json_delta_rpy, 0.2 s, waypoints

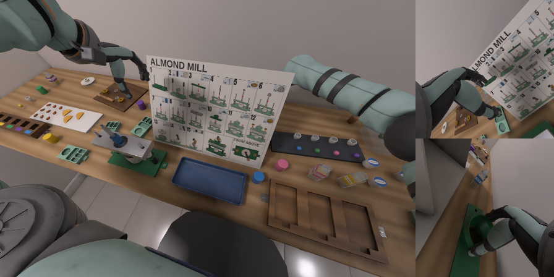R 653 -10 44, 0 2 -100, 41 91 2, 68, tips 12 0 106, 20 81 106, 5 81 106. L 412 302 257, 0 0 -100, -100 -1 0, 60, tips 13 -3 104, 20 -76 105, 5 -76 105. Base. Head 17 46. Camera 172 25 469, 51 20 -84, 29 -96 -6

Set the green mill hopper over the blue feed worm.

{"right": {"position": {"x": 0.6, "y": -2.5, "z": 14.1}, "rotation": {"roll": -0.1, "pitch": 0.0, "yaw": 0.0}, "grip": 0.66, "thumb": {"thumb_x": 1.3, "thumb_y": 26.8, "thumb_z": -0.7}, "index": {"index_x": -1.2, "index_y": -15.7, "index_z": 1.1}, "middle": {"middle_x": 0.1, "middle_y": -13.8, "middle_z": -0.7}}, "left": {"position": {"x": 0.0, "y": 0.2, "z": 0.0}, "thumb": {"thumb_x": -0.1, "thumb_y": 0.5, "thumb_z": -0.2}, "index": {"index_x": 0.0, "index_y": 0.2, "index_z": 0.0}, "middle": {"middle_x": 0.0, "middle_y": 0.2, "middle_z": 0.0}}}
